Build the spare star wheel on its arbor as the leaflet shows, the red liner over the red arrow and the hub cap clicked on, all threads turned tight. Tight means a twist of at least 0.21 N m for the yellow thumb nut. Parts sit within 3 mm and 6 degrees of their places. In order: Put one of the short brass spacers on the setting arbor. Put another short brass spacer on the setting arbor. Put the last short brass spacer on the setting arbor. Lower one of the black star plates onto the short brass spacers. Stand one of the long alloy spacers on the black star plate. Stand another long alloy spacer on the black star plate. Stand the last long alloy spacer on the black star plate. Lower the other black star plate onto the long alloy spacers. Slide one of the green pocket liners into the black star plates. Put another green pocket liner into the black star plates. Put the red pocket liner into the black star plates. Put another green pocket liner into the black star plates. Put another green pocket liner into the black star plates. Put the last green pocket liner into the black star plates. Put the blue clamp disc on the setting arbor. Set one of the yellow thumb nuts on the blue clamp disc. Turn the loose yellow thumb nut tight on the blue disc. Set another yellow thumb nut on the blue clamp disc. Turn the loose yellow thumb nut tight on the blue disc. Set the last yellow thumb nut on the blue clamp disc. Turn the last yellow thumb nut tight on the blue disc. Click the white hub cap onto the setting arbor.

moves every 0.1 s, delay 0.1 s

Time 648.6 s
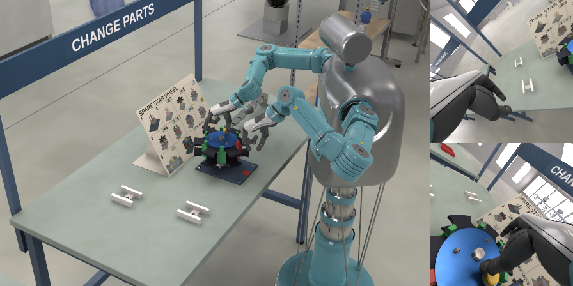C533 R504796737481598498402481494047t525503624i515586626m506543574e561748809 L536752635500600500600500500006t515468624i516438625m506456574e601727579

R500501512500494500500
R505501511500493500500t493501500
R509502508500493500500t491496500
R512502504500493500500t489491501
R514503499500493499500t488487500
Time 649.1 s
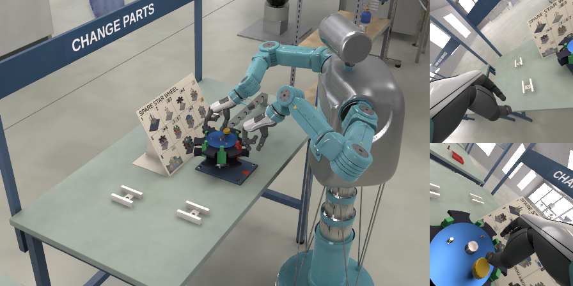C533 R505796742480598496403480484029t521521623i515586626m506543574e565747816 L536752636500600500600500500006t515468624i516438625m506456574e601726579

R515503495501493499500t491482500
R514503489500493499500t496479500
R510502486500493499500t501479500
R505502484499493499500t506484500
R499501484499493500500t509493501
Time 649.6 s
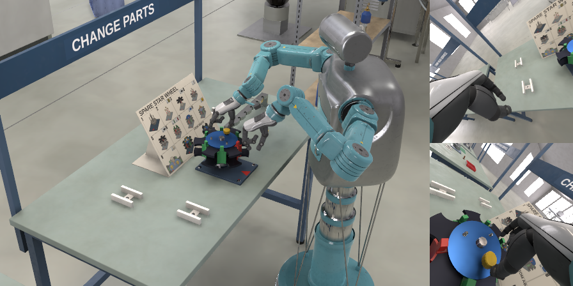C533 R510796738482598495406481472049t504501622i515586626m506543574e566747817 L536752636500600500600500500006t515468624i516438625m506456574e601727579

R494501487500494500500t511499501
R490501491500494500500t512505502e495495495
R487501495499494500500t511510502
R487501500499494501500t505514501
R490500506500493501500t499515501
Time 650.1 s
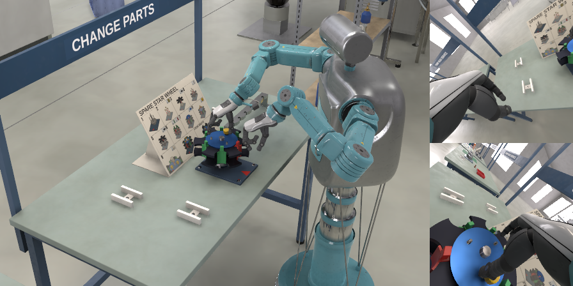C533 R507797733484598492410482461055t523495624i515586626m506543574e564746815 L536752635500600500600500500006t515468624i516438625m506456574e601727579

R493500510500493501500t497514500
R497501513500494500500t491509500
R503502513500493500500t489503500
R508502510500493500500t490496500
R512503507500493500500t489491500
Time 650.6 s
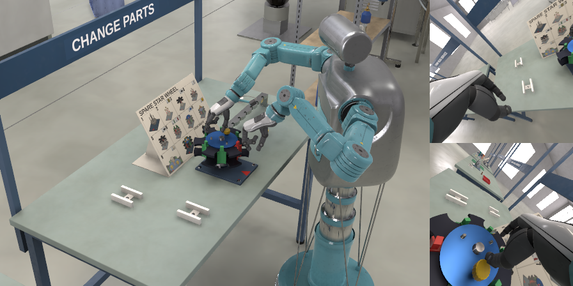C533 R505796737483598490415480451030t522520623i515586626m506543574e566744818 L536752636500600500600500500006t515468624i516438625m506456574e601727579

R514503502501493500500t490485501
R516502498501493499500t493480501
R515502492500493499500t499479501
R512503487499493499500t503481500
R508503485499493499500t511486500
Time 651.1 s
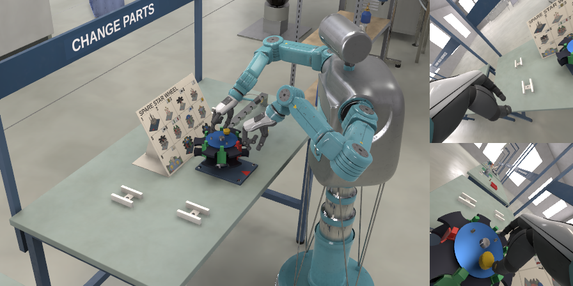C533 R510796737484598489421480441042t502508622i515586626m506543574e569743822 L536752636500600500600500500006t515468624i516438625m506456574e601727579

R502502484499494499500t515494501
R497501485499494499500t513501502
R493502487499494500500t513508502
R489502492499494500500t511514501
R487502499500493501500t504515500
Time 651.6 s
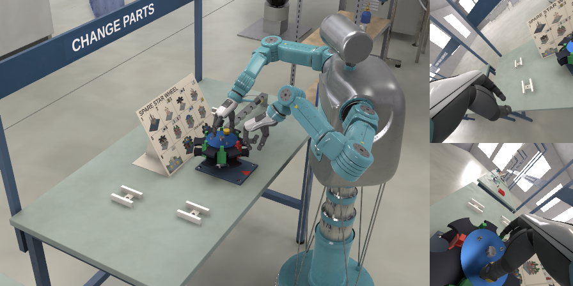C533 R510797731487598487428482433054t521496624i515586626m506543574e566742818 L536752636500600500600500500006t515468624i516438625m506456574e601727579

R489501505500493501500t498512500e499490500
R493501509500493501500t494508500
R497501512500494500500t491504501
R501502513500494500500t489499501
R501501515500495500500t490494501
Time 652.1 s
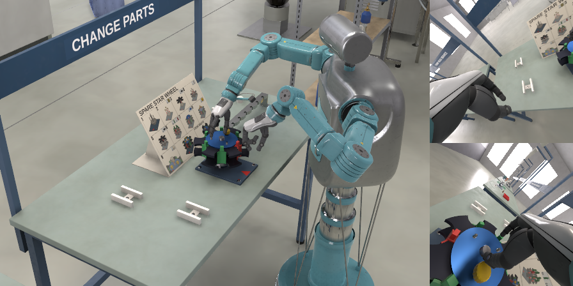C533 R507796732488598485436481425032t526518623i515586626m506543574e565739818 L536752635500600500600500500006t515468624i516438625m506456574e601727579

R498498518t488489501
R498498516502491500500t488484500
R500501509503481499500t490484500
R500499501503475499500t498494500e495515493
R501499498502473498500t502499501e493525489
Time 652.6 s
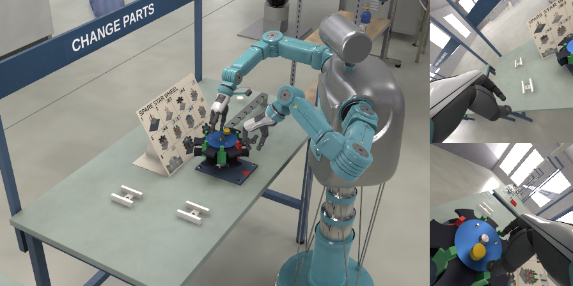C533 R507795739492599486452483414044t512506624i515586626m506543574e567737820 L536752636500600500600500500006t515468624i516438625m506456574e601727579

R505501501503466498500t503508501i500496500
R509500502505455499500t502513501i500490500
R512499501506446501500t501511500i500490500
R514499501506443502500t501509500i500490500
R515500502506443503500t500501500
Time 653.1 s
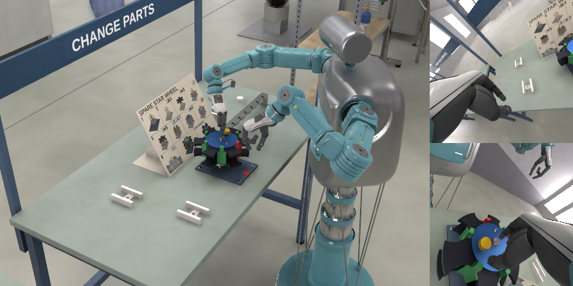C533 R511795739502600492526491404028t515517625i515577626m506543574e560746808 L536752636500600500600500500006t515468624i516438625m506456574e601727579

R515500503507444504500t500502500e481490454
R511500503505444504500t500500499i500497499e484488453
R505500502503443503500t501506499i501493499m500500499e487489449
R501503501502455501500t500502500i500501500m499500500
R499507500502478501500i500502500m500501500
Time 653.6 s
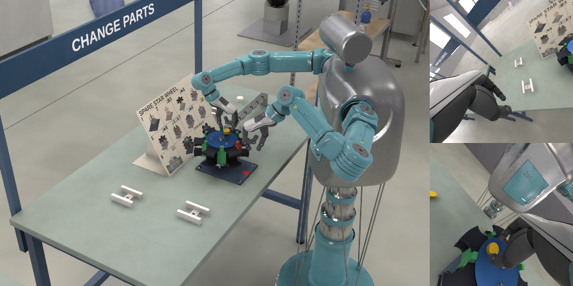C533 R517795740501600499596499471019t515522624i516568625m506543574e550743784 L536752636500600500600500500006t515468624i516438625m506456574e601726579

R499510501502494501500
R499509502
R500505500
R500502499m500499500
hold
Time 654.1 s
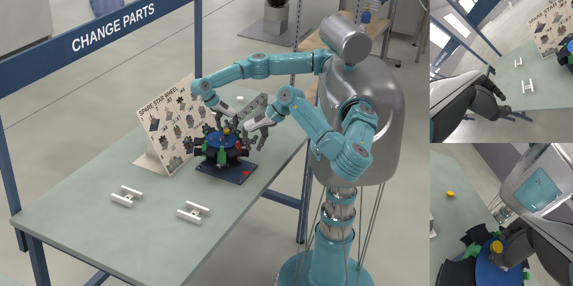C533 R517799740500600501598500482022t515521624i516572625m506544574e550744778 L536752636500600500600500500006t515468624i516438625m506456574e601726579

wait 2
Rt500505500i500496500
hold
Rt500505500i500496500
Rt500505500i500496500
Rt500499500i500496500
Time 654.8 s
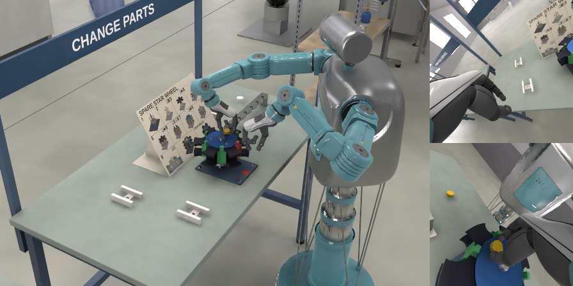C533 R517799741500600501598500482015t515526625i516568625m506543574e550744778 L536752636500600500600500500006t515468624i516438625m506456574e601726579

Rt500499500i500496500
Rt500507498i500495498
Rt501519495i502485495m500500497
Rt503529490i504475490
Rt503530489i504473489m500500497
Ri504473489m500500497
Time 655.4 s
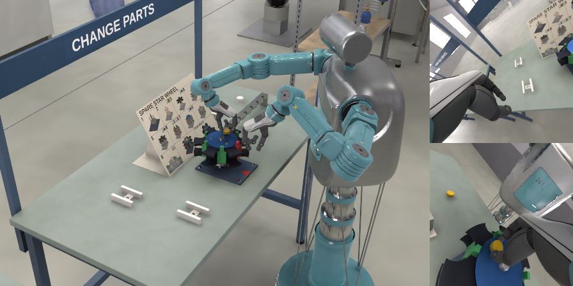C533 R516799741500600501598500482011t515528624i516565625m507543572e550744778 L536752636500600500600500500006t515468624i516438625m506456574e601726579

Rm500500497
Rt509528489m500500497
Rt512528489i495475488m500500497
hold
R500499500499506500500t514528489m500500497
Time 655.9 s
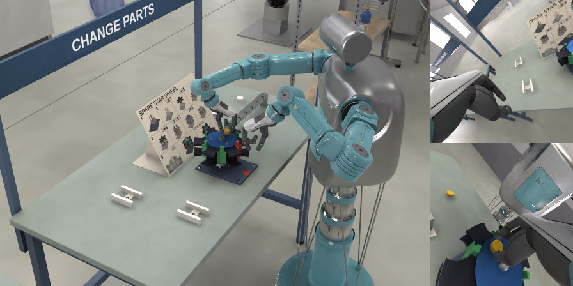C533 R516799741500600501598500482009t509530623i522563625m507543567e549744778 L536752636500600500600500500006t515468624i516438625m506456574e601726579

R500500500499518500500i502475490m500500497
R500500500500527500500
R500500501500531500500i503474489m500501498
R501500502500527500500e506501529
R501500501500518499500
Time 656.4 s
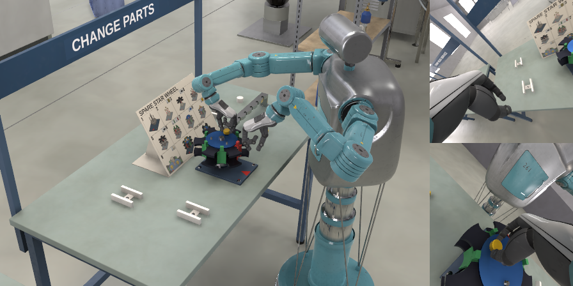C533 R516799740500600500587500451011t516529624i519564625m507544563e551746787 L536752636500600500600500500006t515468624i516438625m506456574e601726579

R500500500500512499500
R500500500500511500500
R501499501500511500500
R501499501500511500500
R500500500500510500500
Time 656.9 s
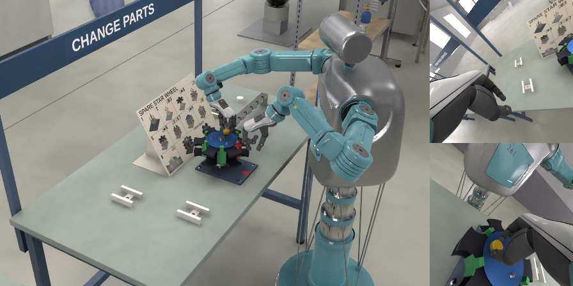C533 R516799741500600501572500430011t516529624i516564625m507544563e553746794 L536752636500600500600500500006t515468624i516438625m506456574e601727579

R500500500500510500500
R501499501499510500500
R501499501499511500500
R500500500500511500500
R500500500500511500500
